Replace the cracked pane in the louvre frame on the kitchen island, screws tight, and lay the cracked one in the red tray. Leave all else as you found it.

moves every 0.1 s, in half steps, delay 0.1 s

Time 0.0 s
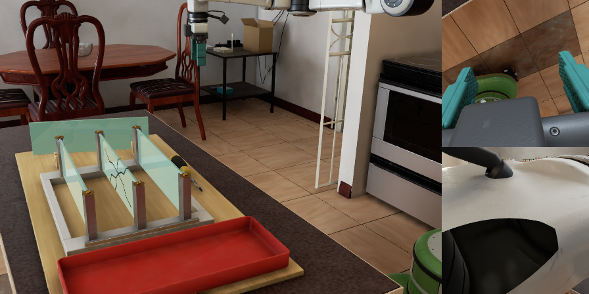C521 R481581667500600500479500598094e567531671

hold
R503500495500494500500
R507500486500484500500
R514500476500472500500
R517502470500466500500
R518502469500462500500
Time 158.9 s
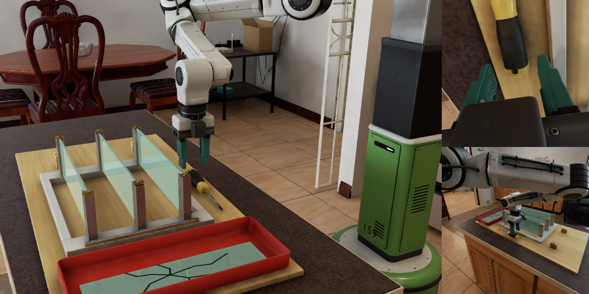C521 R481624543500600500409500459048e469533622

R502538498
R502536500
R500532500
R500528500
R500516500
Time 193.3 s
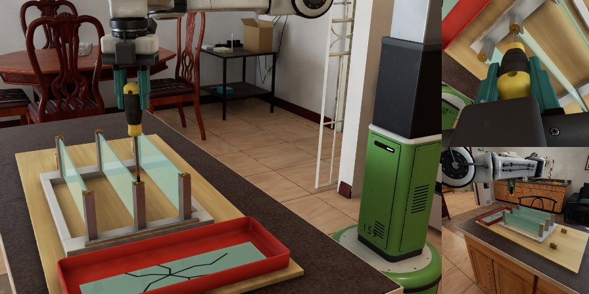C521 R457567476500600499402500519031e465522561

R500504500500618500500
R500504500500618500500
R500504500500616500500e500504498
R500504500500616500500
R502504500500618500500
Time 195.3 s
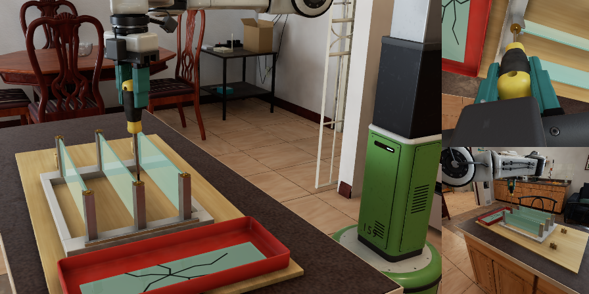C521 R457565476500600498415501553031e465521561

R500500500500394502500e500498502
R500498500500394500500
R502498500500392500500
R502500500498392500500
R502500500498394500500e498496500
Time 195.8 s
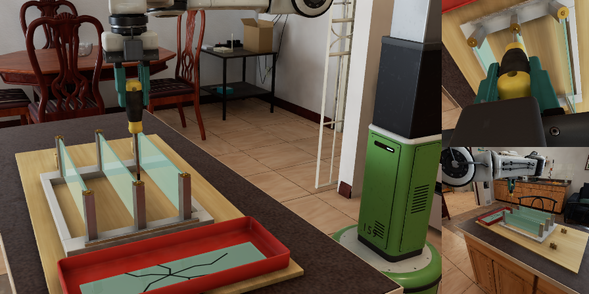C521 R457565476501600499408501460031e465521561

R500498500500394500500
R500498500500394502500
R500500500498400500500e500498500
R500506502500436500500
R500512502500484500500
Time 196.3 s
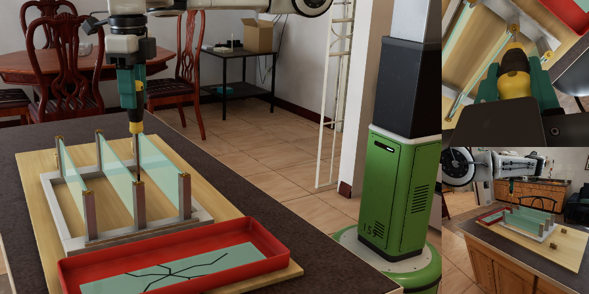C521 R457565476502600499470500405031e465521561

R502510500500542500500
R500504500500588500500
R500504500500610500500e497500504
R500504500500614500500
R500504500500614500500
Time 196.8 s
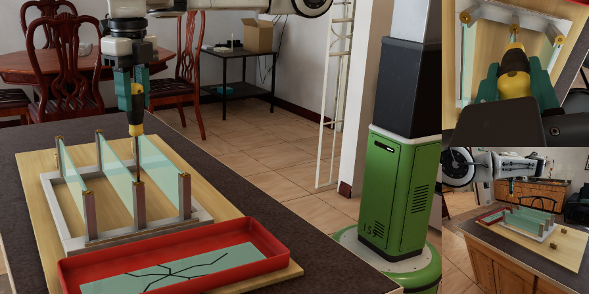C521 R457567476502600499434500425031e465522561

R500504498500616500500e500504502
R500504498500616500500
R500504500500616500500e500502502
R500504500500614500500
R500504500500614500500e500504500
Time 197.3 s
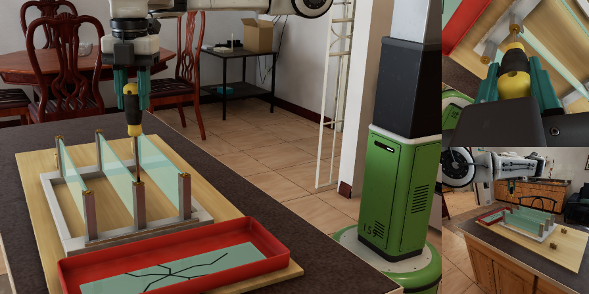C521 R457567476500600499402500518031e465522561

R500504500500616500500
R500504500500616500500e500500500
R500504500500616500500
R502504500500616502500
R502504500500614502500e500504500
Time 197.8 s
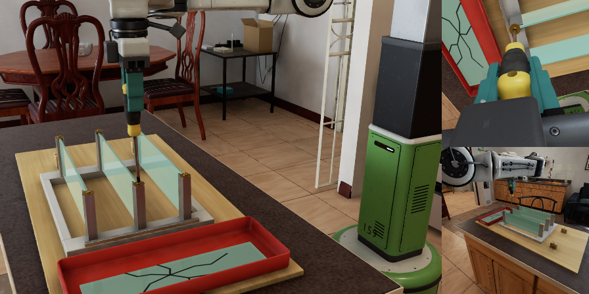C521 R457567476499600500475500597031e465522561

R500504500500606500500
R498504500500570500500
hold
R500502500498514500500
hold
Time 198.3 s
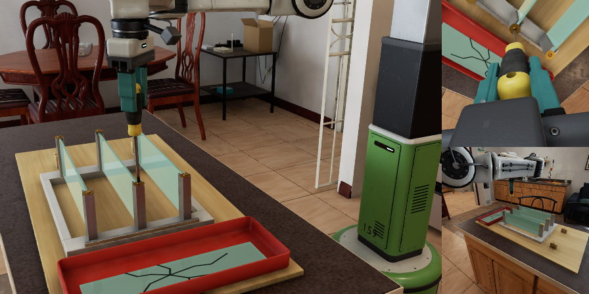C521 R457567476499600501531499595032e465523560

hold
R498502500500496500500
R498502500500482500500
R500500500500486502500
R500498502
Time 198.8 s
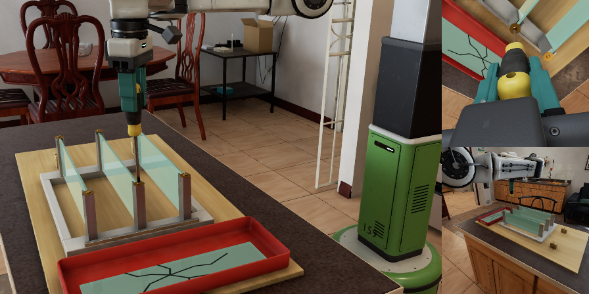C521 R457567476500600501524499597032e465523560

R498490502
R498482500e500484502
hold
R502494500500498500500
hold
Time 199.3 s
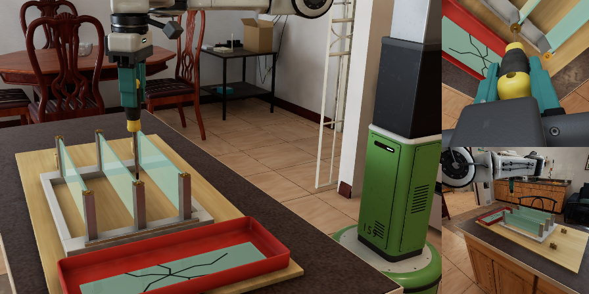C521 R457565476498600500523500597032e465521560

hold
R496482510500490500500e498474514
R490468525500474500500e495456530
R476472555500446500500e488472557
R466492579500418498500e484498579
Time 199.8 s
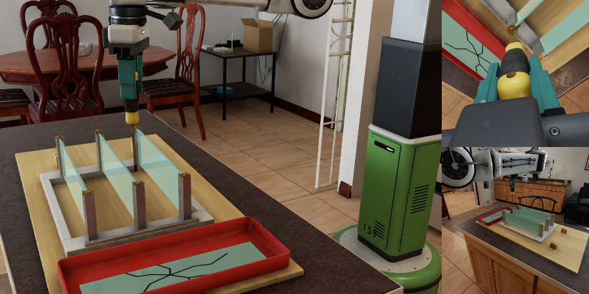C521 R455561479498600500509500600032e465516563

R460500593500406498500e486508593
R459502594500402500500e490512592
R459500594500402500500e495510588
R459500594500402500500e501486589
R459502594500402500500e505480586
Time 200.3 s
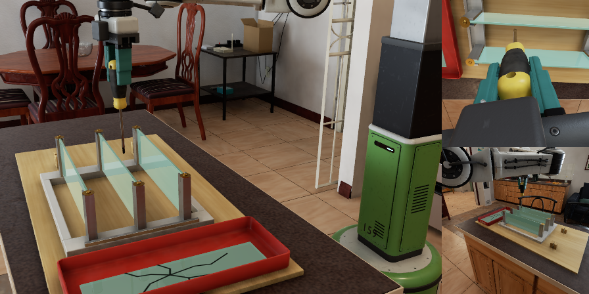C521 R446561501499600499437500578032e462517585

R461500595500402500500e508496583
R462500593500402500500e511508577
R460500592500402500500e514514573
R459500594500402500500e516514570
R459500594500400500500e517502564
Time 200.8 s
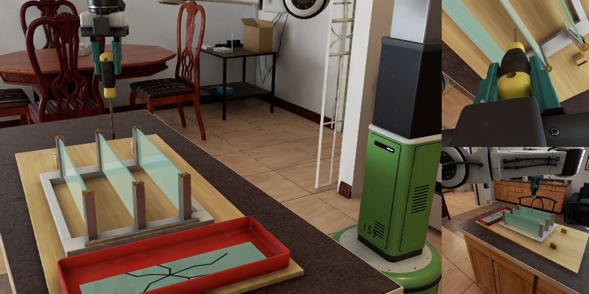C521 R435561526501600498400501500032e464517607

R461502595500400502500e521480565
R462500593500402502500e524480563
R462500591500406500500e520498550
R463502583500412500500e519512544
R473504564500432500500e517508533
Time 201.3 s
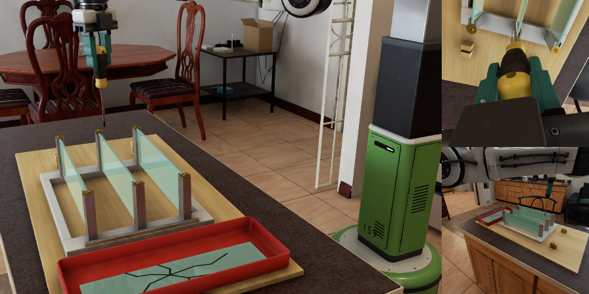C521 R423562553502600499443500418032e469516623

R483506542500454500500
R493504519500478500500
hold
hold
R500500500
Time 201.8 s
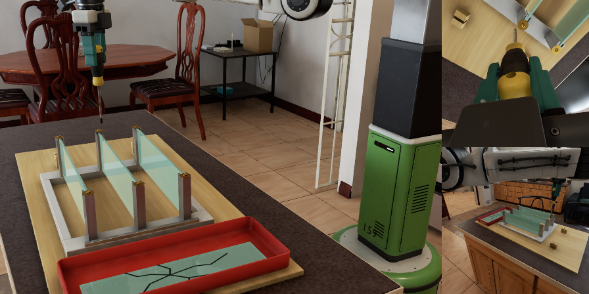C521 R420563561502600499468500405032e472517628

R500500498
R499502492
R499504482502498502500
R498506477
R497506479
R498506489
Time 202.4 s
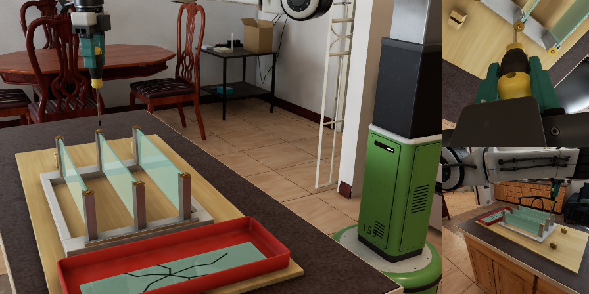C521 R420564558501600500469500405032e471518626

R500508498e498498500
R502510500
R500512500500506500500
R500510500500528500500
R500504500500548500500
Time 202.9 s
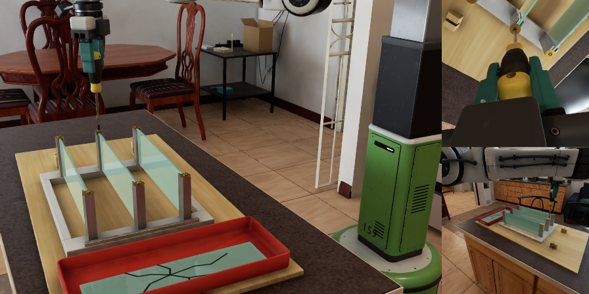C521 R420566556501600500469500405032e470518625

R500504500500538500500
hold
hold
hold
R500504500500542502500
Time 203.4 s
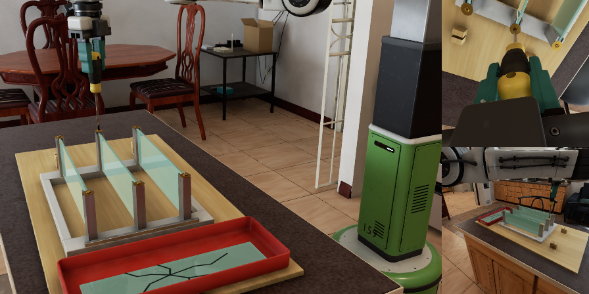C521 R420566556501600500447500415032e470519625

R500504500500586502500
R500504500500606500500e503490505
R500504500500606500500
R500504500500608502500e503490505
R500504500500608502500
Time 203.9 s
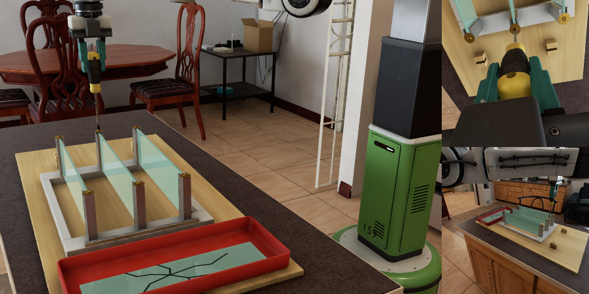C521 R420566556501600499405500467032e470518625

R500504500500608500500
R500504500500606500500e500496502
R500504500500606500500
R500504502500608500500e502490502
R500504502500608500500
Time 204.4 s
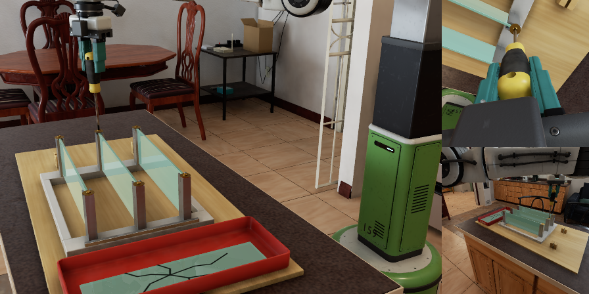C521 R420566556499600499414500551032e471516626

R500504502500606500500
R500504500502606500500e500494498
R500504500502606500500
R500504500502606500500
R502504502500606500500e500492500
